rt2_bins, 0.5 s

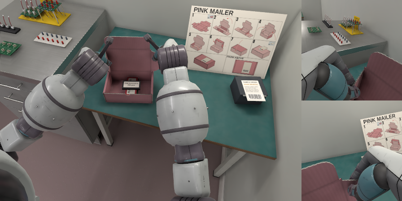R 723 -258 172, 29 55 -78, 89 -46 1, 0, tips 19 52 151, 25 69 156, 9 55 79. L 645 -53 171, 58 -21 -79, -34 -94 0, 0, tips 26 -43 154, 25 -66 155, 9 -54 80. Base. Camera 103 -372 740, 56 12 -82, 21 -98 0

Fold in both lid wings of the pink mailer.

0 103 123 109 131 119 126 255 129 127 128 128 128 128 128 129 128 106 114 109 132 119 131 255 126 128 128 128 128 128 128 127 127 128 128 128
